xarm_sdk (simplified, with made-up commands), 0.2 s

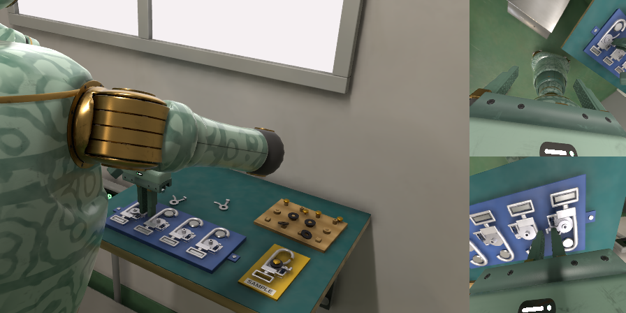R 415 -126 32, 0 0 -100, 32 95 0, 15. L 318 99 199, 0 0 -100, 1 -100 0, 110. Camera -477 -493 629, 89 16 -42, 21 -98 6
right.set_servo_cartesian([415.1, -126.1, 31.9, -179.9, 0.0, 161.4])
right.set_gripper_position(113)
left.set_servo_cartesian([318.4, 99.5, 198.9, -180.0, 0.2, 0.3])
left.set_gripper_position(850)

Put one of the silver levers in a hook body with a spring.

right.set_servo_cartesian([415.0, -126.1, 31.8, -179.9, 0.0, 161.4])
right.set_gripper_position(152)
left.set_servo_cartesian([318.6, 99.5, 198.9, -180.0, 0.2, 0.3])
